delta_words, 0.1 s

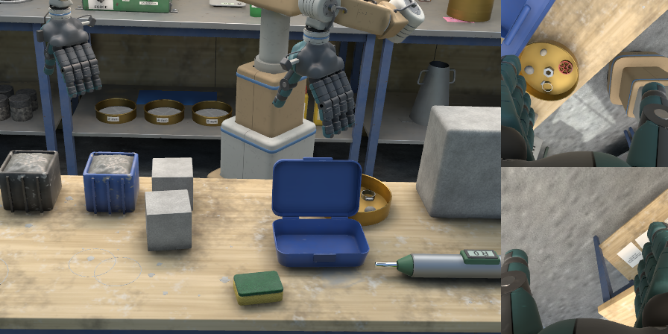R -512 732 1816, 0 100 0, 73 0 -68, 156, tips 0 -96 181, 43 93 184, 14 93 184, -14 93 184, -43 93 184. L 174 655 1467, 0 100 0, -73 0 68, 156, tips 0 97 180, 43 -93 183, 14 -93 183, -14 -93 183, -43 -93 183. Camera 1699, 2 49 87, 100 -5 0

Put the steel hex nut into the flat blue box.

R away 1 L left 1 away 1t500499500i500501500m500501500r500501500l500501500
